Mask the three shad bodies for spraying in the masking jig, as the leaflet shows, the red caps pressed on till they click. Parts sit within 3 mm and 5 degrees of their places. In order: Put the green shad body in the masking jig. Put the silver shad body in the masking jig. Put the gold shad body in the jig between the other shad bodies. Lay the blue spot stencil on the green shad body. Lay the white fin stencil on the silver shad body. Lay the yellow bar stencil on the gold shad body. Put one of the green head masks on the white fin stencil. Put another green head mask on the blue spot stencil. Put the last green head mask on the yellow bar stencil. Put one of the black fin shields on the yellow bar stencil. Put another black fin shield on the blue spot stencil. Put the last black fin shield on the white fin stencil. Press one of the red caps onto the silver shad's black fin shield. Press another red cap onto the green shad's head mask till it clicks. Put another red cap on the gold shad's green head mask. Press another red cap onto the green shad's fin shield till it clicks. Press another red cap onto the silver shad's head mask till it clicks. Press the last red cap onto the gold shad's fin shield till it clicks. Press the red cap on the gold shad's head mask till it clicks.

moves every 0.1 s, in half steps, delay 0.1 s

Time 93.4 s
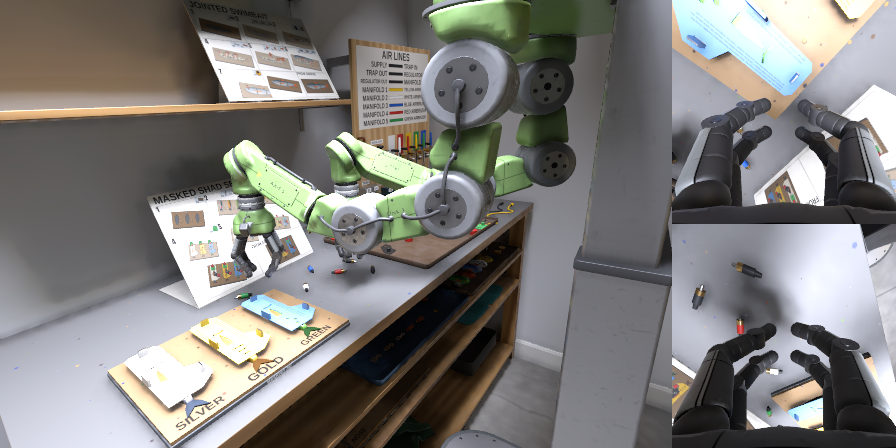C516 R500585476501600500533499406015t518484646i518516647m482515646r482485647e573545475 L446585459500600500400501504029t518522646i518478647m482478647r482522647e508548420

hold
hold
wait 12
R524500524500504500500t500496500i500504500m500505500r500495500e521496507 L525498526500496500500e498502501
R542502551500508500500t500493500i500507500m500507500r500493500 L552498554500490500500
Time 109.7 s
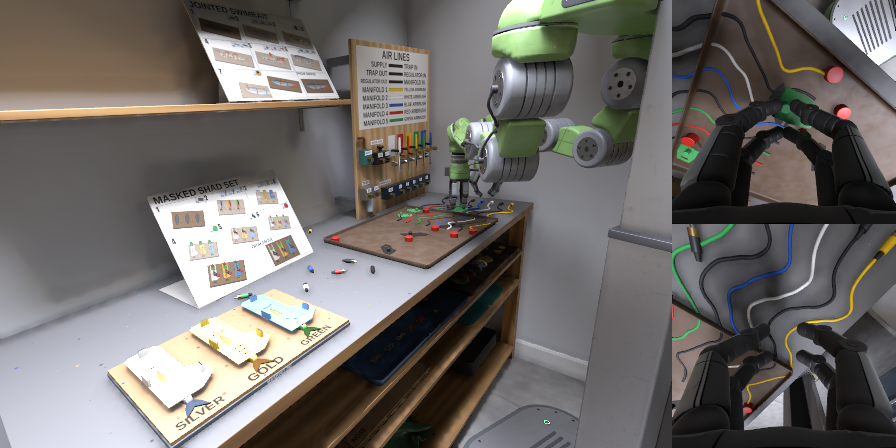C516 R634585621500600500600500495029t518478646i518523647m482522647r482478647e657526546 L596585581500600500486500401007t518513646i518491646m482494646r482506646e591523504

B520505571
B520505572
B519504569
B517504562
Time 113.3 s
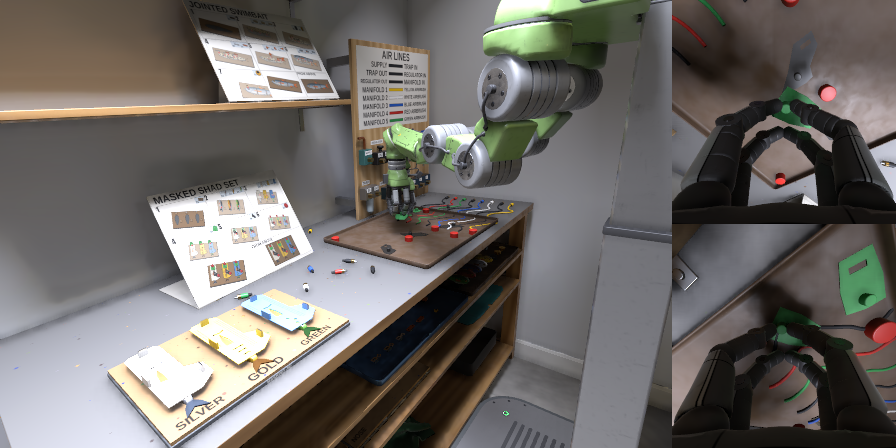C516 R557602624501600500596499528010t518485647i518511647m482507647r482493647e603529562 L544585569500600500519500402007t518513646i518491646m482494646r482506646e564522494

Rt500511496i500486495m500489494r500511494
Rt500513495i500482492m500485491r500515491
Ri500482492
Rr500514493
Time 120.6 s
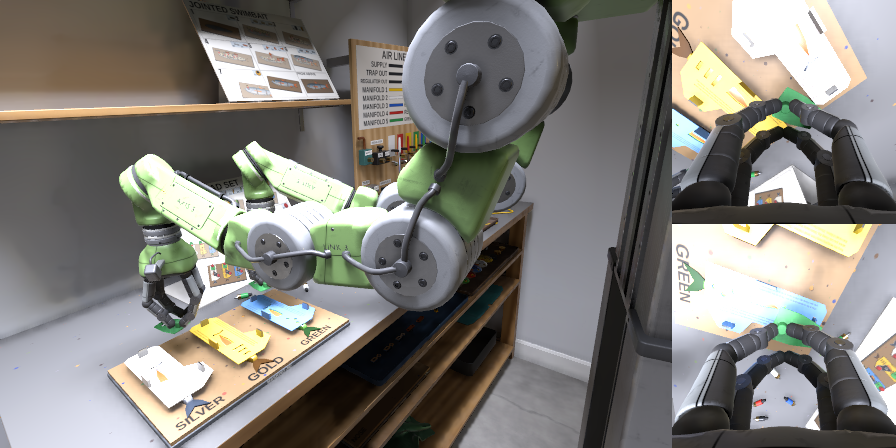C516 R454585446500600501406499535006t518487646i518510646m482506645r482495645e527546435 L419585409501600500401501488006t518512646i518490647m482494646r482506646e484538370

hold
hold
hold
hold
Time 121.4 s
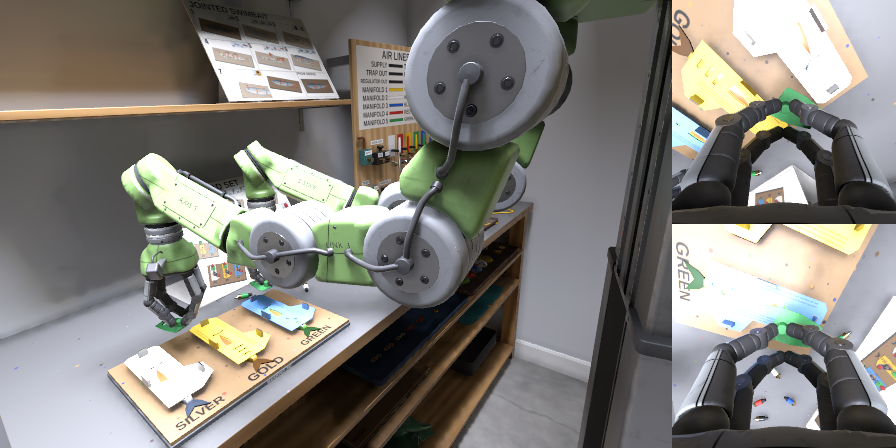C516 R454585447499600500406499535006t518487646i518510646m482506645r482495645e527546435 L419585410500600500401500488006t518512646i518490647m482494646r482506646e484538370

R476530506500498500500 L455510452500546500500m500507497r500493497
R489530501 L460520456500544500500t500494498i500510496m500509496r500491496
R500518500 L476526470501530502500t500492497i500511495m500510495r500490495
L491526484501514502500t500491496i500513494m500512494r500488494
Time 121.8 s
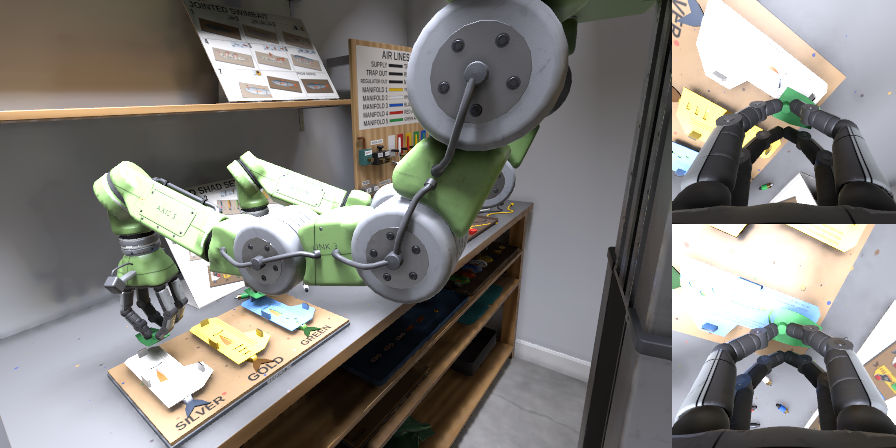C516 R450591448500600500406500533006t518487646i518510646m482506645r482495645e524547436 L411587402501600500401501517006t518513646i518491646m482494646r482506646e478539367

L502516495t500492497i500511495m500510495r500490495
L503504501499502503500t500495498i500506497m500506497r500494497
hold
hold
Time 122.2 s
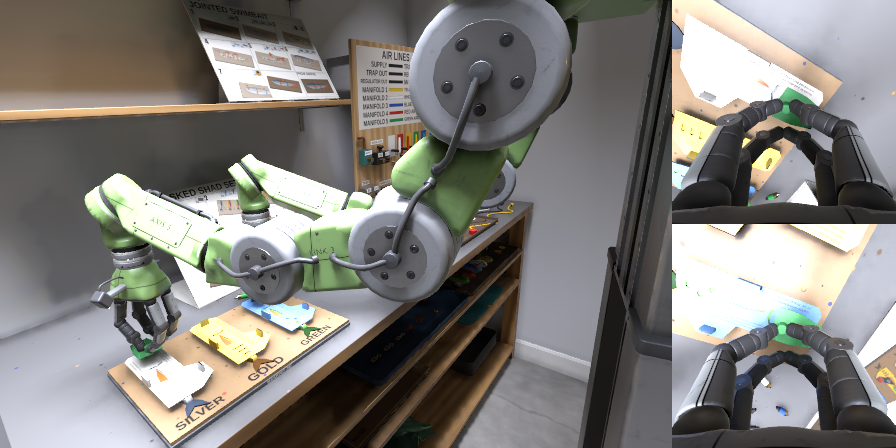C516 R450591448500600500406500533006t518487646i518510646m482506645r482495645e524548436 L410591400500600500403500524006t518513646i518491646m482494646r482506646e478541366

L502498499i500507497
hold
L504496500
L505496502
hold
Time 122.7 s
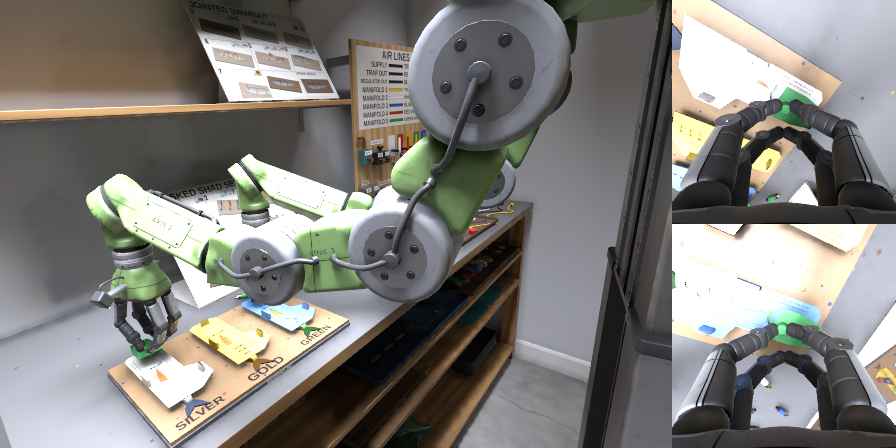C516 R450591448500600500406500533006t518487646i518510646m482506645r482495645e524548436 L409591400500600500403500524006t518513646i518490646m482494646r482506646e478542366

hold
hold
R502488499 L502488499
R502480499 L503480496
R502492499 L503490496500498500500
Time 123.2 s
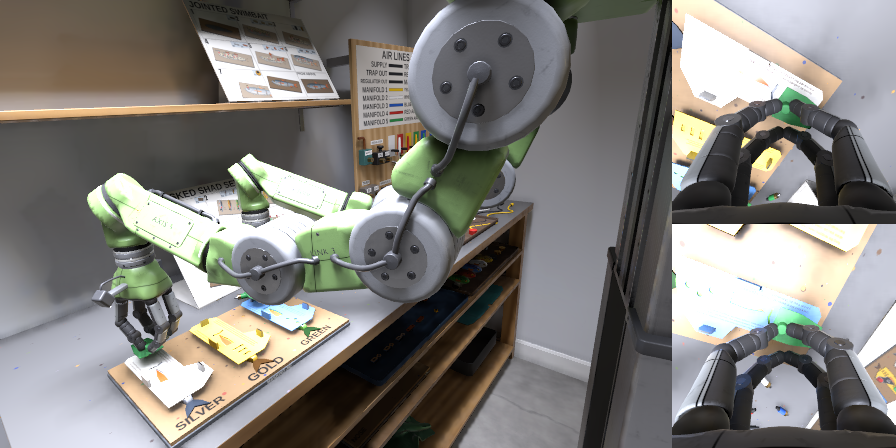C516 R450591448500600500406500533006t518487646i518510646m482506645r482495645e524548436 L410591400500600500403500524006t518513646i518490646m482494646r482506646e478541366

R504512498 L503512496
R502520499 L502520499
R501516502 L500516500
R503512501 L501512502
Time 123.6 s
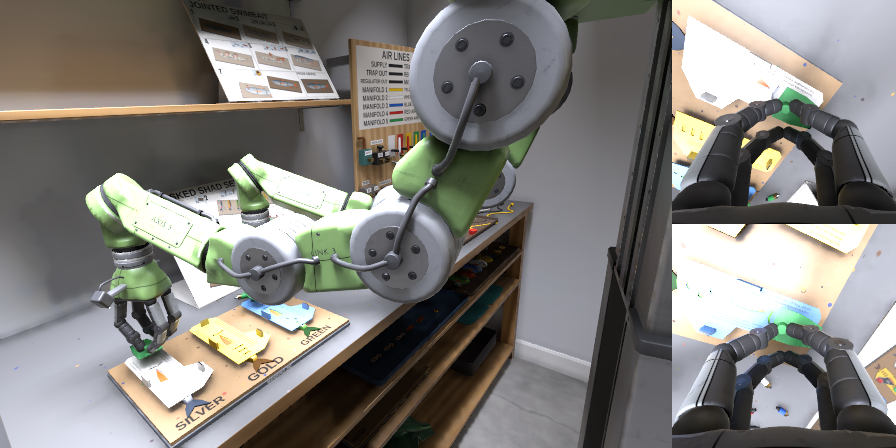C516 R450592448500600500406500533006t518487646i518510646m482506645r482495645e524548436 L410592399500600500403500523006t518513646i518490646m482494646r482506646e478542366

R504512500 L503512501
R504512500 L504510500
R503510501 L504510498
R503512501 L503512501
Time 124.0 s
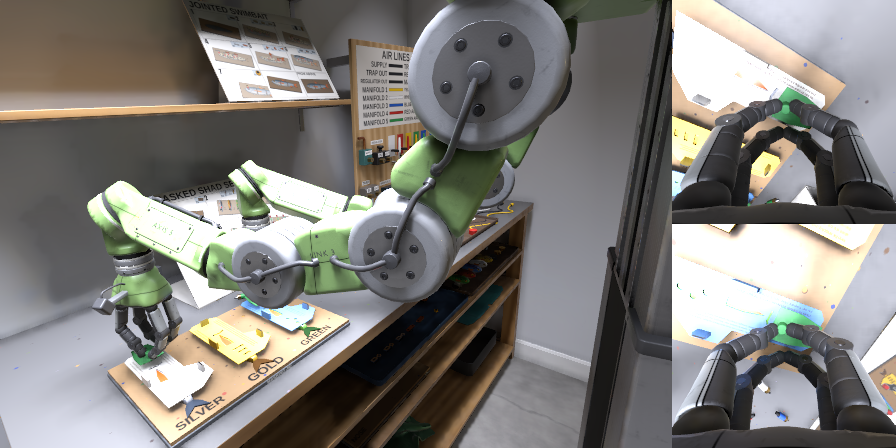C516 R450595448500600500406500533006t518487646i518510646m482506645r482495645e525550436 L409594400500600500403500523006t518513646i518490646m482494646r482506646e478543366

R503512501 L503510501
L503506501
hold
hold
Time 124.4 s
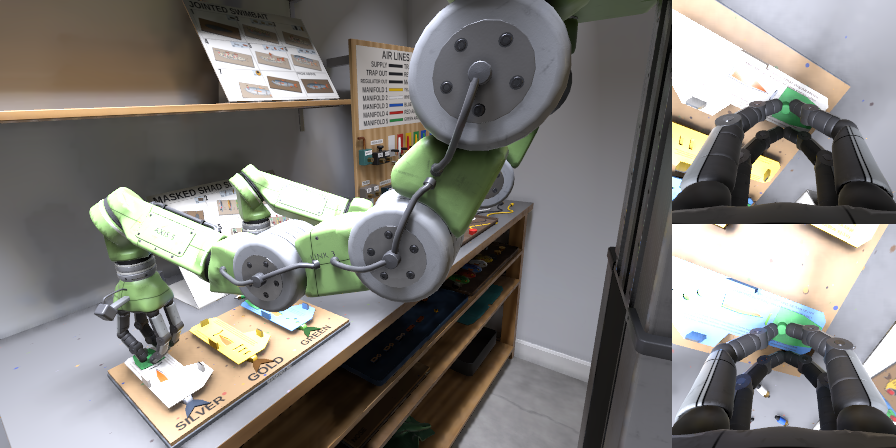C516 R450596448500600500406500533006t518487646i518509646m482506645r482495645e525550436 L409597400500600500403500523006t518513646i518491646m482494646r482506646e479544366

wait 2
Rt500506498i500491497m500493497r500507497 Lt500498499i500504499m500503499r500497499
Rt500501500i500499500m500499500r500501500 Lt500501500i500501500m500501500r500499500
Rt500499500i500501500m500501500r500499500 Li500499500m500499500r500501500
Rt500498500i500501500m500501500r500498500 Lt500501500i500498500m500498500r500502500
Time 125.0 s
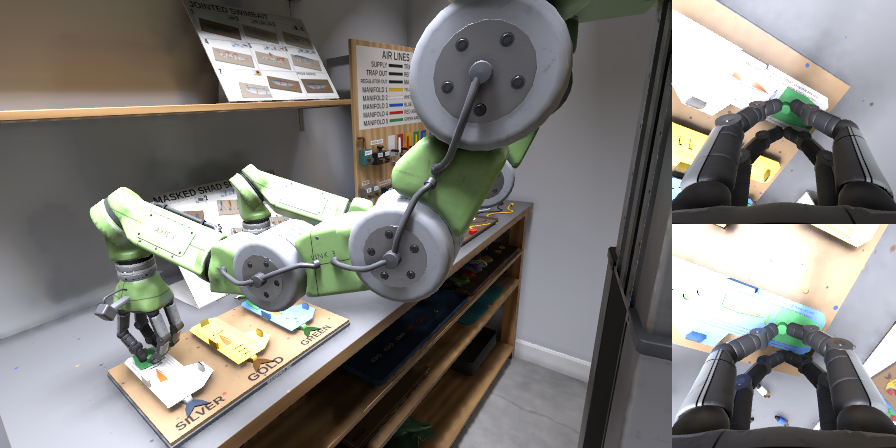C516 R450596448500600500406500533008t518486647i518511647m482507646r482493646e525550436 L410597400500600500403500523008t518514646i518490646m482493646r482507646e479544366

Rt500498499i500502499m500502499r500498499 Lt500502500i500497500m500498500r500502500
Rt500497500i500503500m500503500r500497500 Lt500503500i500496500m500497500r500503500
Rt500495500i500507500m500509500r500491500 Lt500507500i500492500m500491500r500509500
Rt500496500i500508501m500509501r500491501 Lt500507500i500491500r500509500
R502500499t500499500i500509501 Lt500507501i500493501
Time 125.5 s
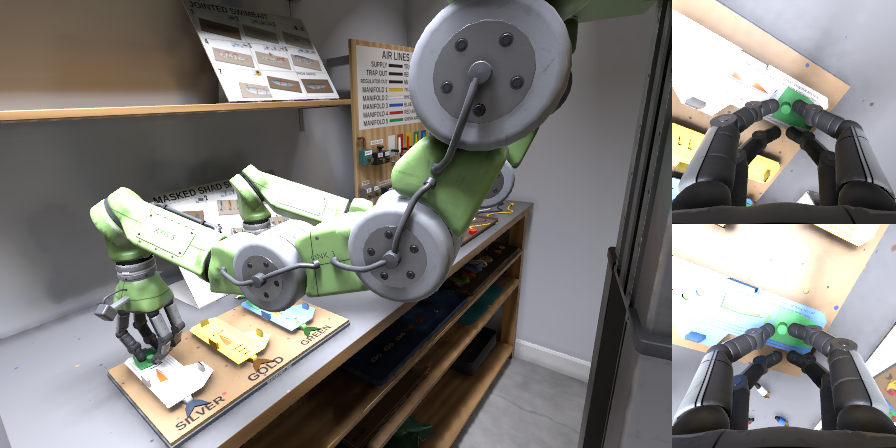C516 R450597448500600500406500533015t518482647i518513645m482512646r482488646e525551436 L410597400500600500403500523017t518518646i518485646m482488646r482512646e479544366

Ri500508502m500504501r500496501 L502498499t500505501i500498500
R502494499 L502492499t500502501m500498500
R503482501i500506502 L502480499t500499500i500502499m500502499r500498499
R504464507500494500500i500502501 L506464503500496500500t500493498i500509497m500509497r500491497
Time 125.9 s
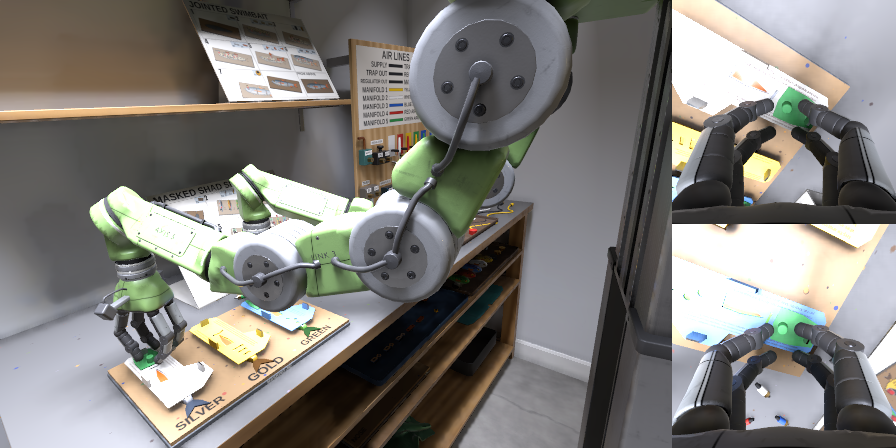C516 R450596448500600500406500533023t518482647i518521647m482517646r482483647e525550436 L409596400500600500403500523026t518523647i518481646m482483646r482517646e479544366

R510444518500482500500i500498500 L516446512500490500500t500489496i500514495m500515494r500485494
R518446536500460500500i500496499 L536448528500476500500t500497500i500499501m500497501r500503501
R528464560500434500500 L560464551499456498500t500500501i500500501m500498501r500502501
R535484579499416498500 L579482568499442498500t500504503i500492504m500490504r500510504
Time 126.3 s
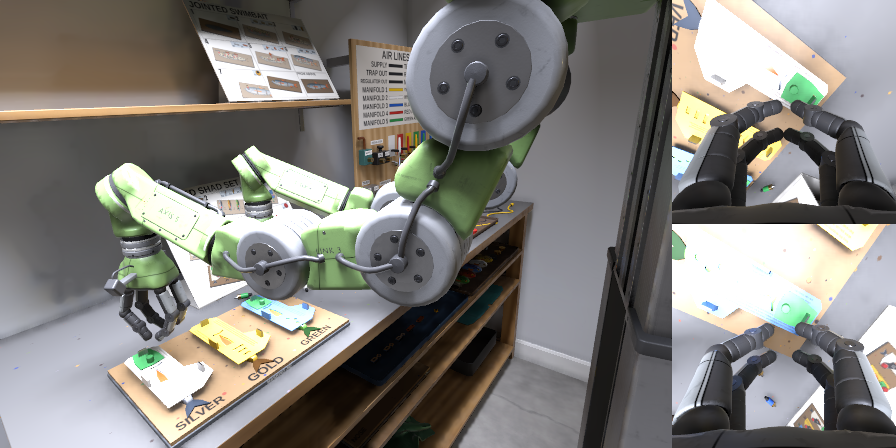C516 R452587453499600500401499514022t518482647i518520647m482518647r482483647e525547437 L414587403500600500401500511011t518515645i518488644m482490644r482510644e480540367

R537494583499408498500 L585492574499438498500r500506502
R535496584500408500500 L585498574500436500500
R536498581500408500500 L585500574502436499500
R535498579500408500500 L584500573501436497500i500499500
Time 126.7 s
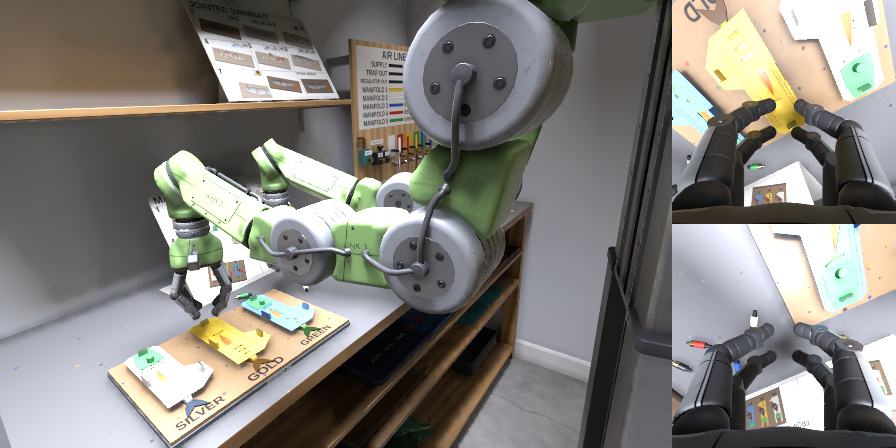C516 R459585470499600499413499451021t518482647i518519646m482518647r482483647e529543444 L431585419499600500406499467020t518518647i518483647m482483646r482517646e490538371

R535498579501408502500 L583498571501436497500m500499500
R536498581503410501500 L577498565500442500500e530492525
R536498581502410499500e506488519 L565498556500450500500e523496521
R535496579502408499500 L544498538502466499500
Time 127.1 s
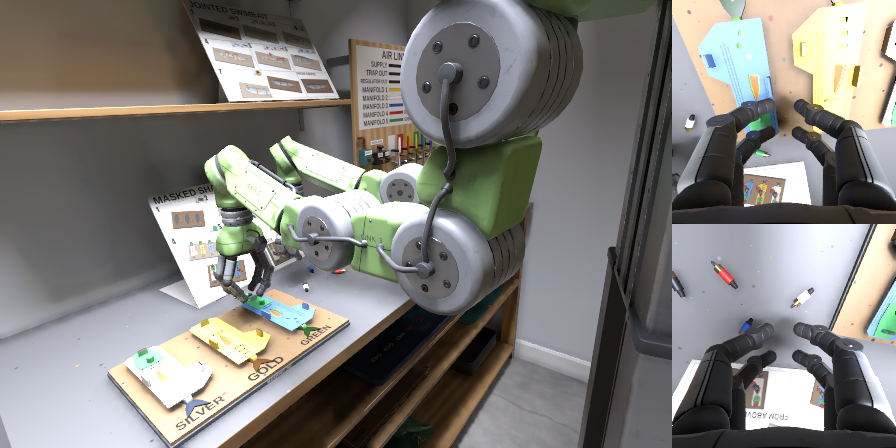C516 R466585487500600499460499408021t518482647i518519646m482518647r482483647e533540451 L447585433499600500428499430020t518518647i518482647m482482646r482518647e498536376

R535498579500408500500 L520500516501484497500
R532496574501412502500 L505498502
R531498568503420501500
R523496549503442501500
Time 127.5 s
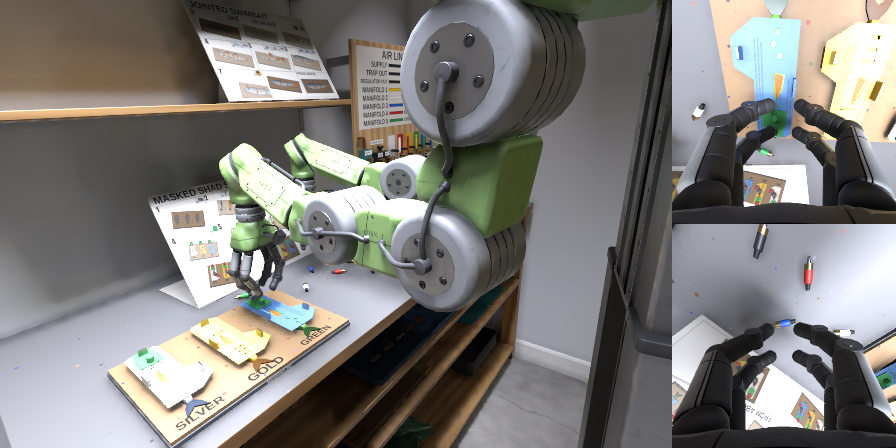C516 R473585504500600499523499403021t518482647i518519646m482518647r482483647e534536459 L451585437500600500437500423020t518518647i518482647m482482646r482518647e500535378

R513496523500472500500
R505498504500492500500
hold
hold
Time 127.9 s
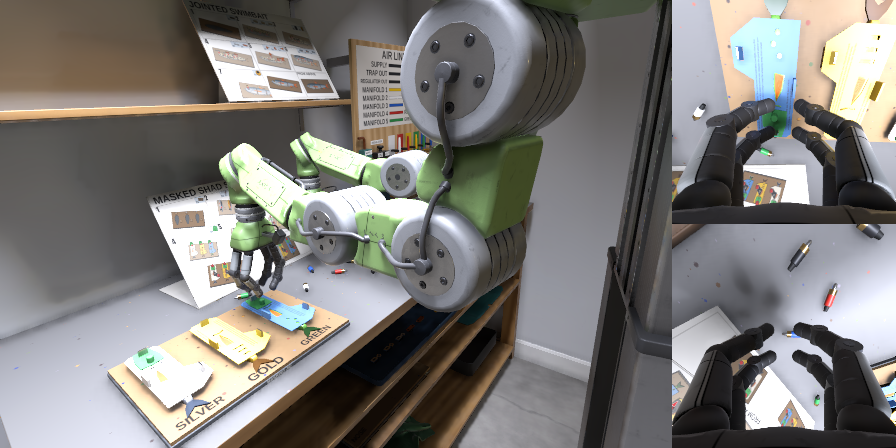C516 R475585509500600499542499409021t518482647i518519646m482518647r482483647e535534462 L451585437501600500437500423020t518518647i518482647m482482646r482518647e500535378

hold
hold
R500498496 L501500497
hold
R500498496
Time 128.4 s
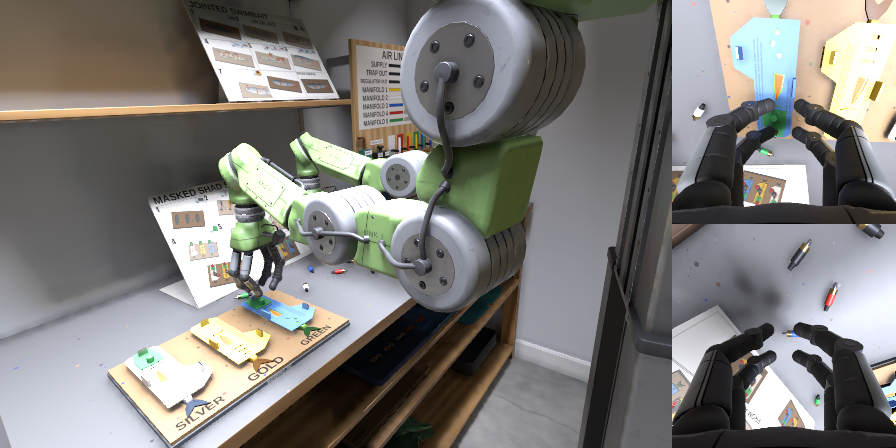C516 R475585509500600499541499409021t518482647i518519646m482518647r482483647e535534462 L451585436501600500436500423020t518518647i518482647m482482646r482518647e500535378

hold
hold
hold
B500496499
B500490498
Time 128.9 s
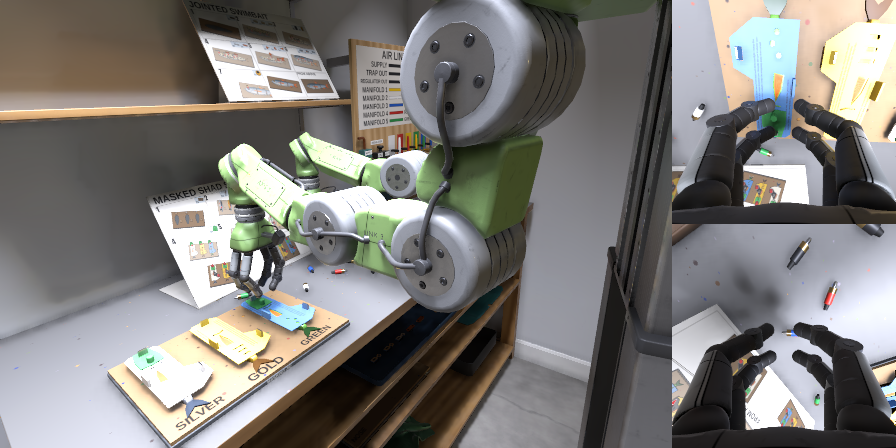C516 R474585508500600499541499409021t518482647i518519646m482518647r482483647e535534462 L451585436501600500436500423020t518518647i518482647m482482646r482518647e500536378

B500483496
R505500504500500500500 B500475494
B500468492
B499461491
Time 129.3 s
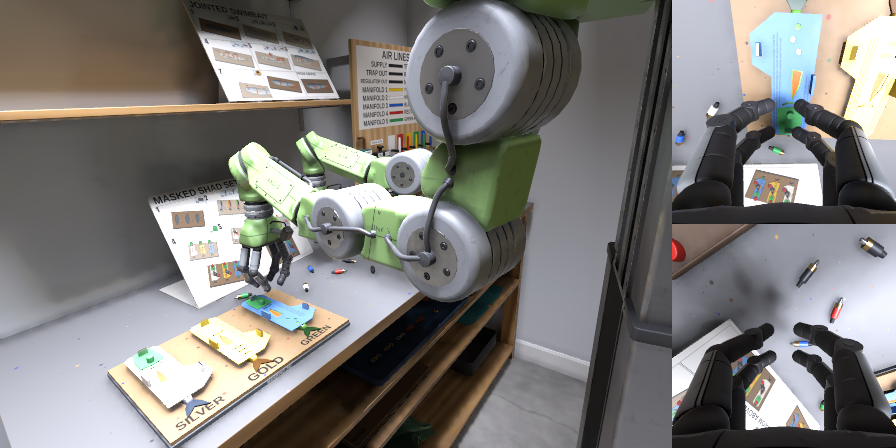C516 R480585516501600500540499408021t518482647i518519646m482518647r482483647e539534468 L455585444501600500435501424020t518518647i518482647m482482646r482518647e503536384

R505500501 B499456490
B499450488
B500445487
B499441486
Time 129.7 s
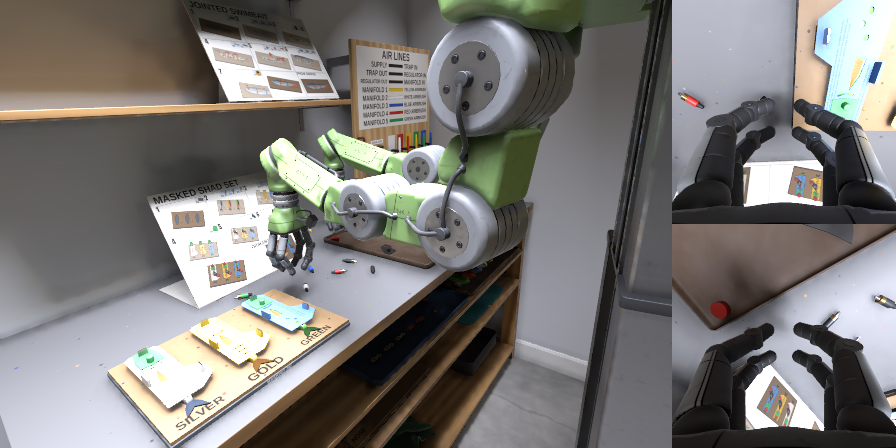C516 R494585535500600499537499407021t518482647i518519646m482518647r482483647e551534484 L467585465501600500433500426020t518518647i518482647m482482646r482518647e512536402

B499438485
B499435484
B499433484
B499433484
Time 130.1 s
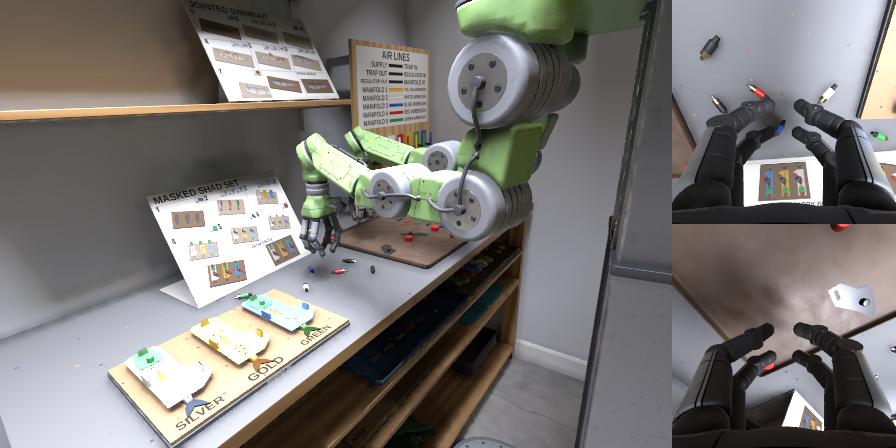C516 R514585562500600499533499406021t518482647i518519646m482518647r482483647e568534507 L484585492501600500430500429020t518518647i518482647m482482646r482518647e526536427

B499433484
B499433484
B499435485
B499438485
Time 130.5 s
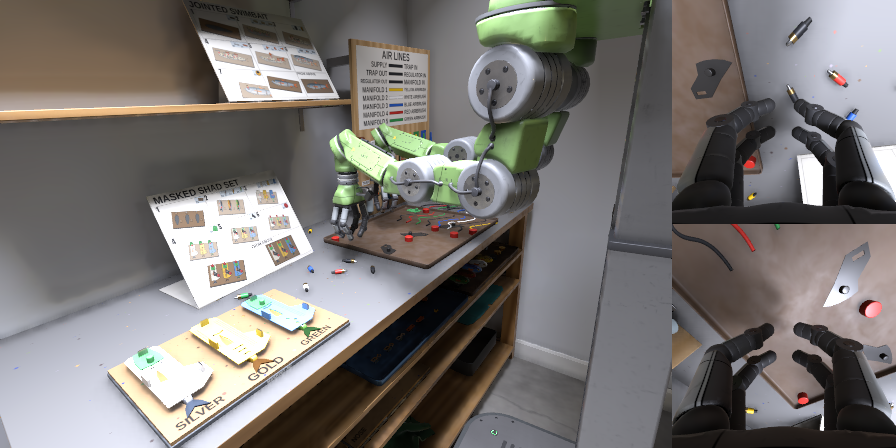C516 R537585588500600499529499404021t518482647i518519646m482518647r482483647e588534531 L504585520500600500427500432020t518518647i518482647m482482646r482518647e543536453

B499441486
B499445487
B499449488
B499455489
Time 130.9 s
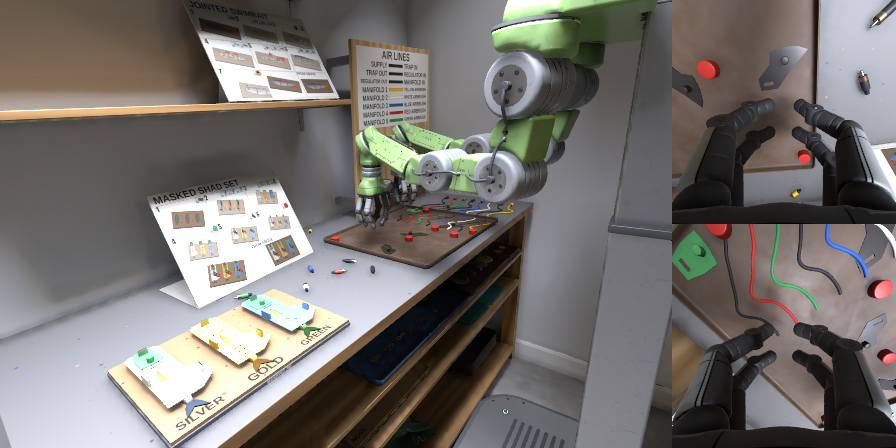C516 R558585610500600499525499403021t518482647i518519646m482518647r482483647e607534551 L522585544500600499424500435020t518518647i518482647m482482646r482518647e559536475

B500461490
B500468492
B500474494
B500481496
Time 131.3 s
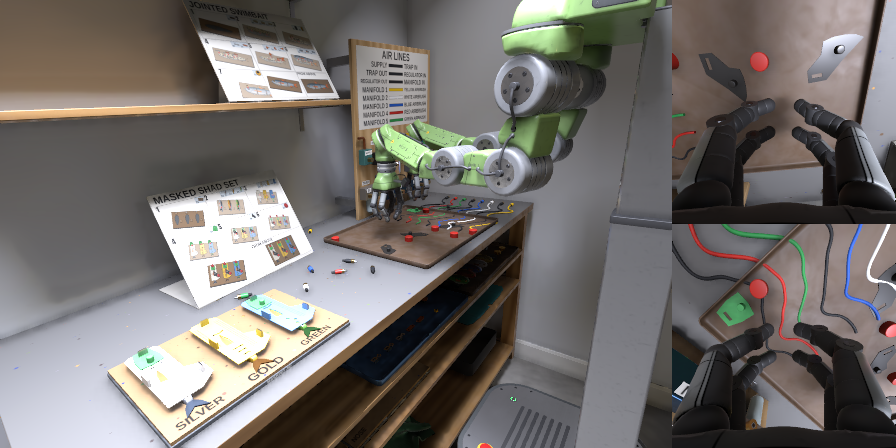C516 R572585624500600499522499403021t518482647i518519646m482518647r482483647e621534565 L535585558500600499422500437020t518518647i518482647m482482646r482518647e570536490

B500489497
hold
hold
hold
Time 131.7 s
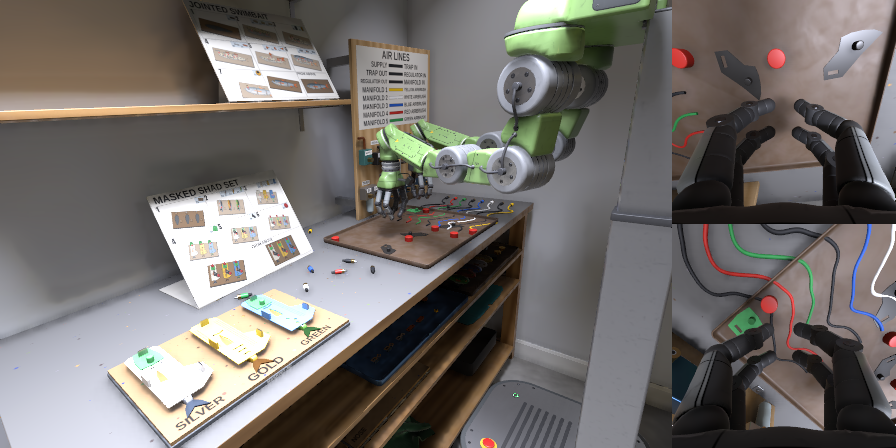C516 R576585627500600499522499402021t518482647i518519646m482518647r482483647e625534569 L538585562500600499422500438020t518518647i518482647m482482646r482518647e573536495

hold
hold
R496508520t500499500i500501500m500502500r500498500 L522506510500488500500i500499500m500499500r500501500
R486516539t500496500i500504500m500505500r500495500 L541516517500474500500t500504500i500495500m500496500r500505500
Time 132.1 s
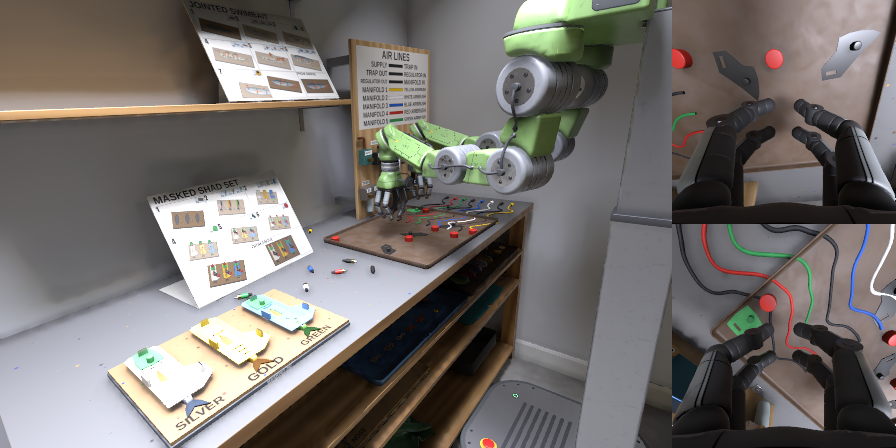C516 R575585627500600499522499402021t518482647i518519646m482518647r482483647e625534569 L537585562500600500422500437020t518518647i518482647m482482646r482518647e573536495

R478526554 L555530524500464500500
R476536558 L558538527500460500500
R483542544 L545544519500470500500m500498500
R491540523 L526542509500482500500
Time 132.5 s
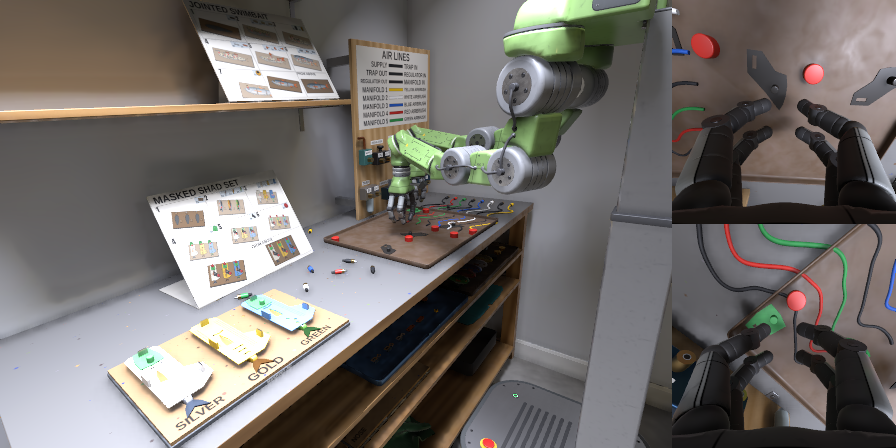C516 R571592639501600498522498402028t518478647i518522646m482522647r482478647e620530578 L548592567500600499441500420029t518522647i518478647m482478647r482522647e577537496

R498526507 L511526501
hold
R500498497 L500498497503500500500
hold
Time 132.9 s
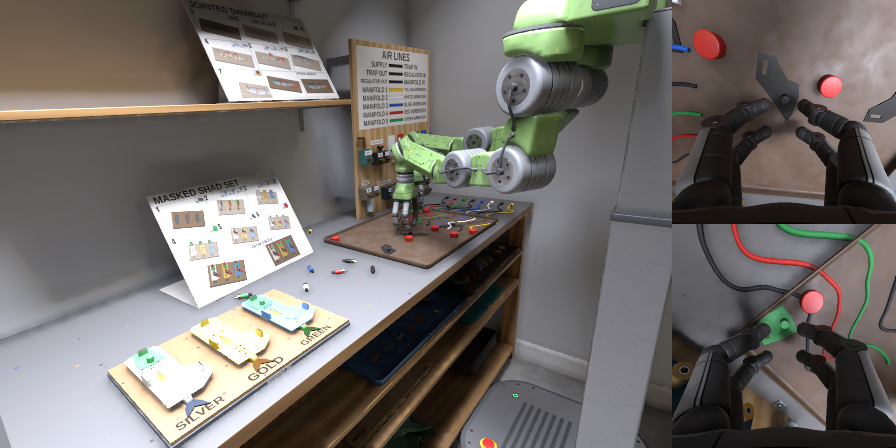C516 R570597641500600499522499402028t518478647i518522646m482522647r482478647e618530581 L551597568500600499445500417029t518522647i518477647m482478647r482523647e579539497

hold
R499512496t500503500i500498500m500497500r500503500 L499514496t500496500i500503500m500503500r500497500
R498524494t500505500i500495500m500495500r500505500 L498526494t500494500i500505500m500505500r500495500
R498528494t500505500r500505500 L499528493i500505500
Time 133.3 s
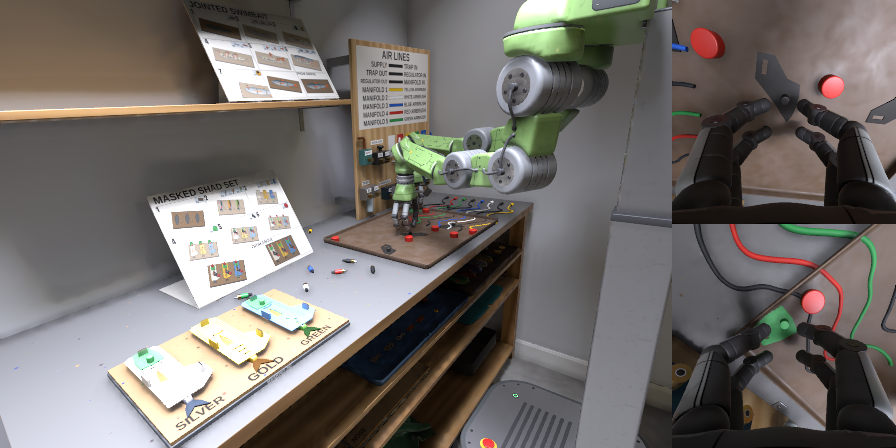C516 R570599641500600499522499402026t518479647i518522646m482521647r482479647e618531580 L550599568500600500445500417026t518520647i518478647m482479647r482522647e579539496

R499520496t500505500i500495500m500495500r500505500 L500520497t500494500i500506500m500505500r500495500
R502510496t500505500i500495500m500495500r500505500 L500512497t500494500i500506500m500505500r500495500
Rt500505500i500495500m500495500r500505500 Lt500494500i500506500m500505500r500495500
Rt500505500i500495500m500495500r500505500 Lt500494500i500505500m500505500r500495500
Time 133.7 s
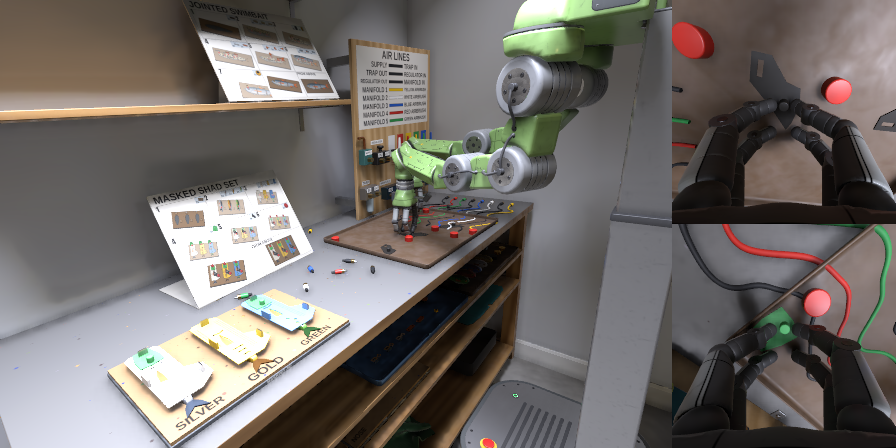C516 R570602640500600499522499402014t518486646i518516647m482516647r482485647e618532580 L550602568500600500445500417012t518513647i518485647m482484647r482516647e579541496

Rt500505500i500495500m500495500r500506500 Lt500497500i500506500m500505500r500495500
Rt500505500i500500499m500495500r500506500 Lt500500499i500501499m500505500r500495500
R502500499t500499500i500501500m500495500r500506500 Lm500505500r500495500
Rt500499500m500495500r500506500 L500502497i500500499m500505500r500495500
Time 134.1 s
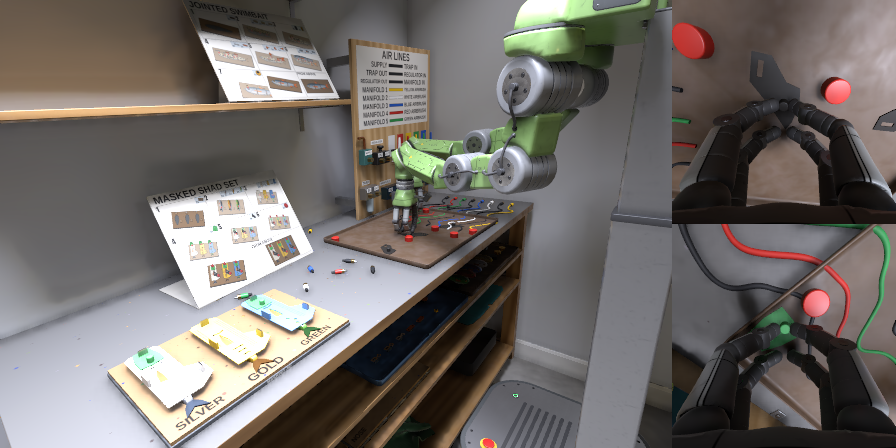C516 R570602640500600499522499402009t518490647i518515647m482510647r482491647e618532580 L550602568500600500445500417009t518512647i518487647m482490647r482510647e579541496

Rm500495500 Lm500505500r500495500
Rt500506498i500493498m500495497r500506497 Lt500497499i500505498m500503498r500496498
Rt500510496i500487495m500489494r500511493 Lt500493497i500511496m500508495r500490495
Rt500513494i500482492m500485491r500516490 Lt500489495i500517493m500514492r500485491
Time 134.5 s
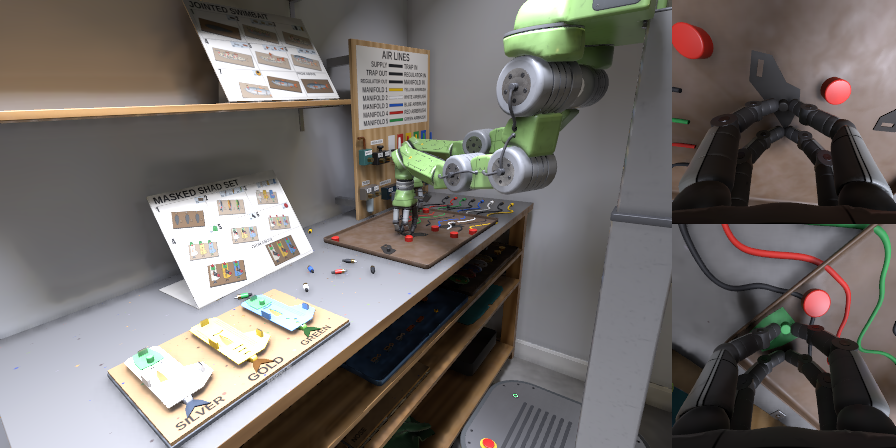C516 R570602640500600499522499402008t518490646i518514647m482507647r482494647e618532580 L550602568500600500445500417009t518511646i518487646m482494646r482508647e579541496

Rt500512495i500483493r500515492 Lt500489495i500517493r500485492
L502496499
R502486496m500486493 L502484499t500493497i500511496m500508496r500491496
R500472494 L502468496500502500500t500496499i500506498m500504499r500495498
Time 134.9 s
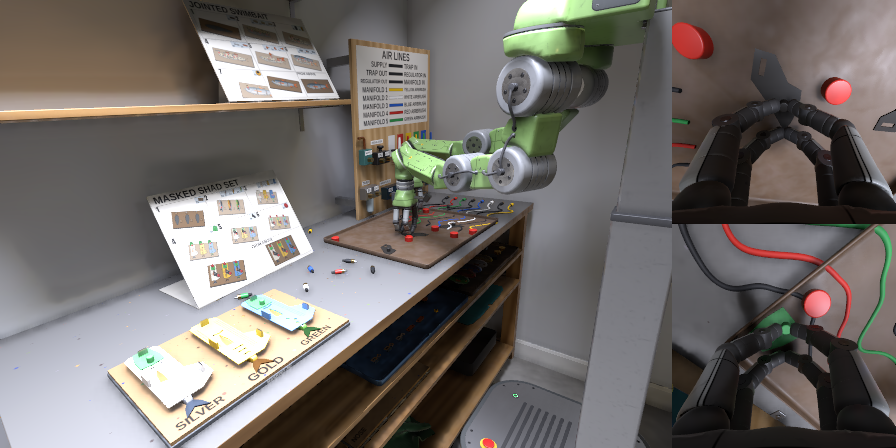C516 R570602640500600499522499402006t518492646i518514646m482506645r482495646e618532580 L550602568500600500445500417006t518510646i518488646m482495645r482506645e579541496

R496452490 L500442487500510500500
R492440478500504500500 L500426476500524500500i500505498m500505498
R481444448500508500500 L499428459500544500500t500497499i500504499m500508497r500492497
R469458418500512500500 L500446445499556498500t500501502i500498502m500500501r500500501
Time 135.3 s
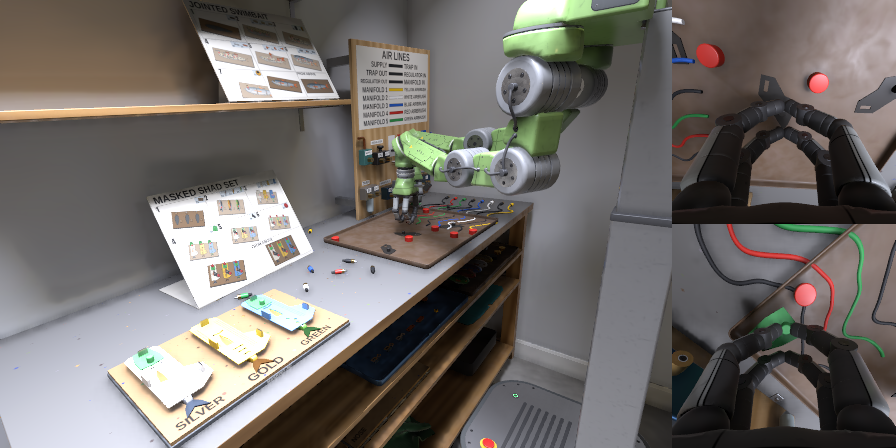C516 R569593638500600499520500402006t518492646i518514646m482506645r482495646e618531579 L550590565500600500435500424000t518507645i518493644m482494646r482506646e579538494

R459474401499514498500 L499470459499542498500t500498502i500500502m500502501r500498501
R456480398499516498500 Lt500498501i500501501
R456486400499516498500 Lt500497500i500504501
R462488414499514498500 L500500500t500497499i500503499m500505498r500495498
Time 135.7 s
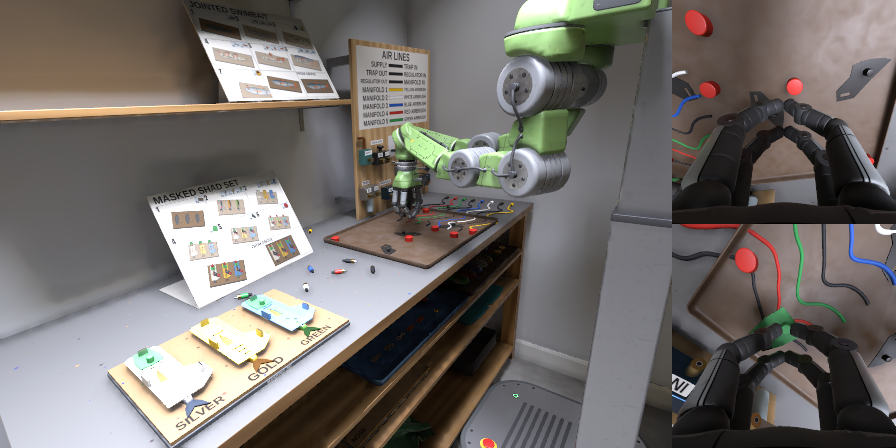C516 R561587618500600500510500400006t518492646i518514646m482506645r482495646e617535568 L550585559501600500419501441000t518506647i518492646m482494647r482507648e580537489

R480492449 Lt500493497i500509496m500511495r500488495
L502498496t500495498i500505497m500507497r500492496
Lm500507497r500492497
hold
